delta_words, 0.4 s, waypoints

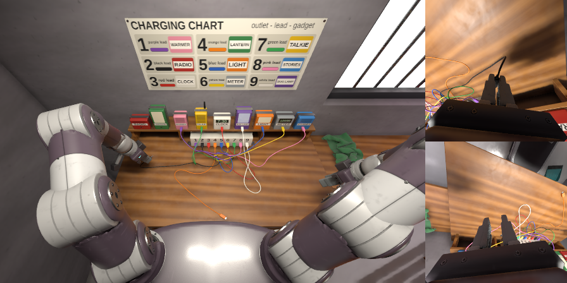R 418 594 280, -21 95 23, -87 -7 -48, 25. L -306 692 437, 20 95 22, -73 0 68, 11. Base. Head 0 52. Camera 1622, 0 79 61, 100 0 0

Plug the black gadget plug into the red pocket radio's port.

R right 0 L left 34 up 18 away 63 ccw 25 close 11 B500500500
